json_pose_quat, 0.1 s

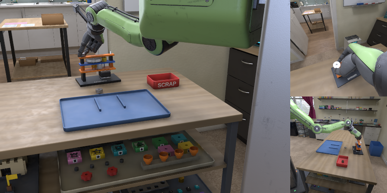R 709 -401 985, 50 25 -83, 28 -95 -12, 12, tips 16 28 124, 15 65 125, 7 45 62, -10 43 56. Base. Camera -135 445 1245, 51 -78 -36, -84 -54 -1
{"arm": {"position": [0.709, -0.401, 0.985], "rotation": [0.098, -0.949, -0.120, -0.275], "gripper": 0.012, "thumb": [0.016, 0.028, 0.124], "index": [0.015, 0.065, 0.125], "middle": [0.007, 0.045, 0.062], "ring": [-0.010, 0.043, 0.056]}, "base": [0.000, 0.000, 0.000]}

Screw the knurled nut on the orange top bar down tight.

{"arm": {"position": [0.711, -0.400, 0.985], "rotation": [0.095, -0.958, -0.161, -0.216], "gripper": 0.014, "thumb": [0.016, 0.026, 0.124], "index": [0.015, 0.067, 0.125], "middle": [0.007, 0.044, 0.063]}}
